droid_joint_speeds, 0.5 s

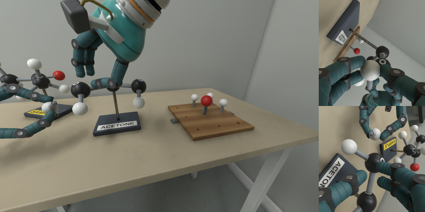R joints 97 39 -74 111 63 -44 34, 446 153 986, 25 71 -66, 23 62 75, 12, tips 0 -15 146, 12 14 147, -12 14 147. L joints 45 95 -78 115 56 45 -139, 430 263 919, 62 -78 -5, 44 30 85, 18, tips 0 18 145, 12 -17 146, -12 -18 146. Torso joints 452. Base. Head 2 24. Camera 198 4 1030, 91 3 -40, 4 -100 0

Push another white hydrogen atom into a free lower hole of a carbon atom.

[0.00, 0.00, 0.00, 0.00, -0.01, 0.00, 0.01, 0.90, 0.000, 0.000, 0.000, 0.000, 0.000, 0.000, 0.000, 0.000, 0.000, -0.15, -0.32, 0.19, -0.11, 0.57, 0.12, -0.72, 0.97, 0.000, 0.000, 0.000, 0.000, 0.000, 0.000, 0.000, 0.000, 0.000, 0.000, 0.000, 0.000, 0.000, 0.00, 0.00]
